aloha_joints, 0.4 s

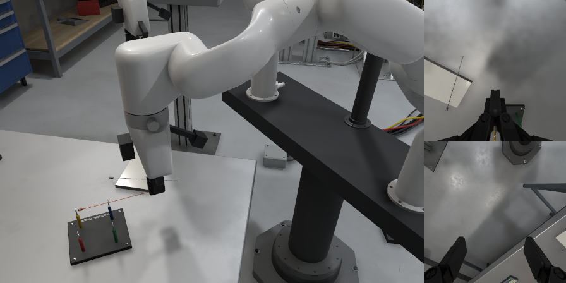R joints 106 -38 -82 103 -37 85 -149, 546 -309 178, 0 0 -100, 0 100 0, 89. L joints 24 41 -12 66 8 74 -176, 689 141 75, 0 0 -100, 15 99 0, 0. Camera 857 659 553, -41 -71 -58, -87 50 0
[0.419, 0.720, -0.206, 1.145, 0.137, 1.294, -3.069, 0.00, 1.852, -0.659, -1.424, 1.792, -0.654, 1.484, -2.609, 1.00]

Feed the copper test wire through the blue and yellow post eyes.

[0.403, 0.777, -0.199, 1.050, 0.140, 1.332, -3.068, 0.00, 1.852, -0.659, -1.425, 1.791, -0.654, 1.484, -2.609, 1.00]
